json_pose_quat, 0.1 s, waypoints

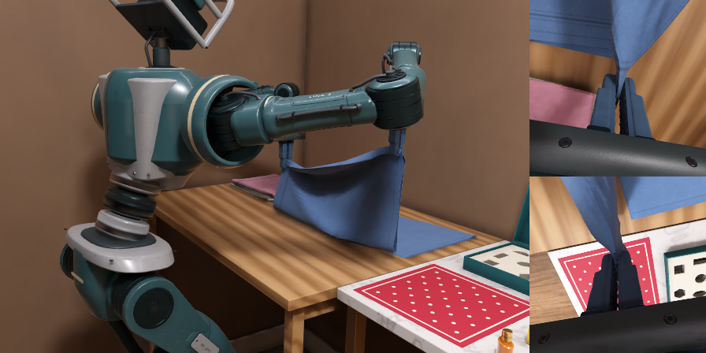R 431 -344 1023, 0 1 -100, 99 -14 0, 4. L 489 81 913, -1 -1 -100, -99 14 0, 6. Base. Camera -562 -1023 1227, 64 73 -23, 75 -66 2
{"right": {"position": [0.431, -0.344, 1.023], "rotation": [0.002, -0.754, -0.657, -0.005], "gripper": 0.004}, "left": {"position": [0.489, 0.081, 0.913], "rotation": [0.005, 0.657, -0.753, 0.002], "gripper": 0.006}, "base": [0.000, 0.000, 0.000]}

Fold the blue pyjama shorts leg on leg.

{"right": {"position": [0.460, -0.349, 1.018], "rotation": [0.004, -0.752, -0.659, -0.002], "gripper": 0.000}, "left": {"position": [0.505, 0.078, 0.911], "rotation": [0.005, 0.661, -0.750, 0.003], "gripper": 0.007}}
